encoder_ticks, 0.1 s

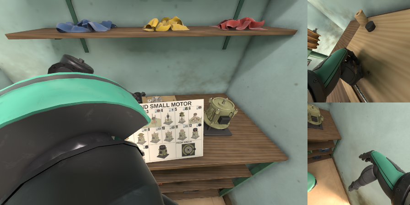R joints 114 105 -60 127 -72 100 -161, 259 -376 481, 0 0 -100, 99 14 0, 96, tips 15 -12 123, 21 106 124, 4 106 125, -13 107 122, -28 104 102. L joints 69 94 -114 92 58 -74 136, 189 643 5, -8 -1 -100, 54 -84 -3, 1, tips 17 -35 105, 19 -58 107, 7 -43 70, -9 -40 62, -21 -40 56. Torso joints 416. Base. Head 57 39. Camera 49 71 586, 42 65 -63, 84 -55 -1
3345,3244,1370,3492,1228,3183,213,96,15,-12,123,21,106,124,4,106,125,-13,107,122,-28,104,102,2838,3114,756,3100,2705,1207,3601,1,17,-35,105,19,-58,107,7,-43,70,-9,-40,62,-21,-40,56,416,0,0,2048,2695,2492

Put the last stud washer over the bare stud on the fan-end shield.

3345,3244,1370,3492,1228,3183,213,96,15,-12,123,21,106,124,4,106,125,-13,107,122,-28,104,102,2838,3113,755,3098,2706,1208,3601,5,17,-32,106,19,-60,107,7,-43,70,-10,-40,62,-21,-40,56,416,0,0,2048,2694,2492
